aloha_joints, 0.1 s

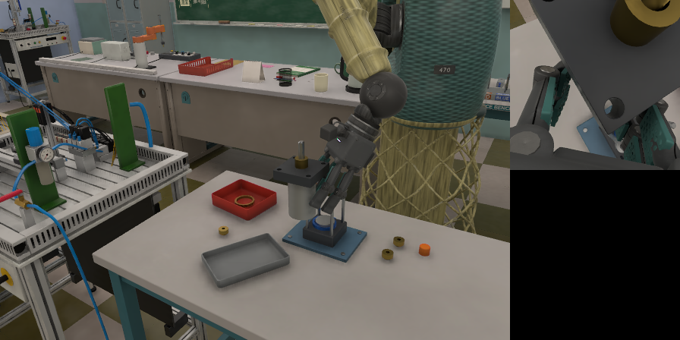R joints 129 22 23 98 -85 -60 -54, 832 -334 186, 22 -50 -84, -92 -40 0, 53. Torso joints 668. Base. Camera 1600 -281 607, -88 -21 -43, -21 98 -5
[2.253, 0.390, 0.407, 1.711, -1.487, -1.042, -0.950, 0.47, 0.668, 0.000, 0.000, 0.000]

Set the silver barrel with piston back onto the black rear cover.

[2.334, 0.396, 0.409, 1.829, -1.478, -1.076, -0.894, 0.37, 0.668, 0.000, 0.000, 0.000]
